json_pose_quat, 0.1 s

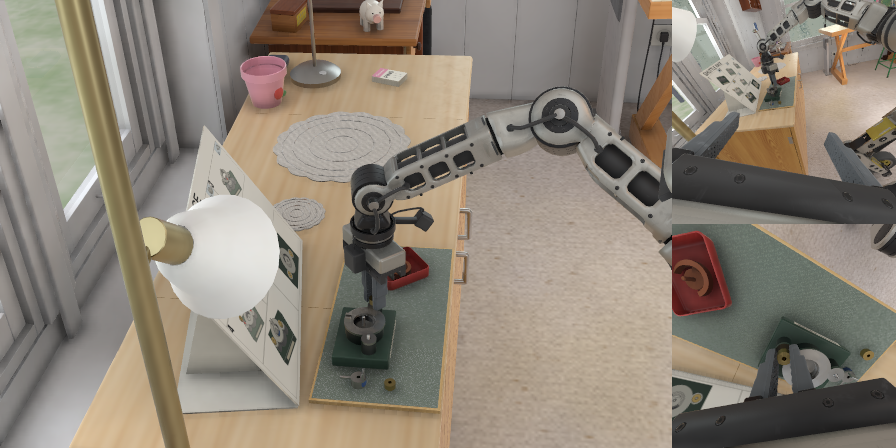R 522 -395 73, 1 0 -100, -55 84 0, 15. L 425 202 253, 5 -96 -27, -90 7 -44, 110. Base. Camera 487 714 1015, 7 -81 -58, -100 -4 -5
{"right": {"position": [0.522, -0.395, 0.073], "rotation": [0.005, -0.286, 0.958, 0.001], "gripper": 0.015}, "left": {"position": [0.425, 0.202, 0.253], "rotation": [0.302, 0.435, -0.667, 0.524], "gripper": 0.110}, "base": [0.000, 0.000, 0.000]}

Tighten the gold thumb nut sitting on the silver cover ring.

{"right": {"position": [0.521, -0.395, 0.072], "rotation": [0.001, -0.285, 0.958, 0.003], "gripper": 0.001}}
